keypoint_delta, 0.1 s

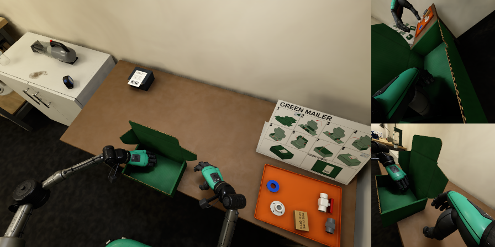R -7 902 225, -42 90 12, -22 -23 95, 57, tips 15 10 124, 21 83 126, 5 83 126, -13 84 122, -27 86 109. L -276 1009 329, 3 98 21, -100 1 7, 62, tips 15 -8 124, 21 -85 125, 4 -86 125, -13 -86 122, -27 -88 109. Base. Camera 1027, -6 87 48, 100 7 0

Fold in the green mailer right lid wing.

R528505522455482502483483515t500500500i500500500m500500500r500500500l500500500 L502510501488498500498502500t501500500i501498500m500500500r500500500l500501500 B500500500
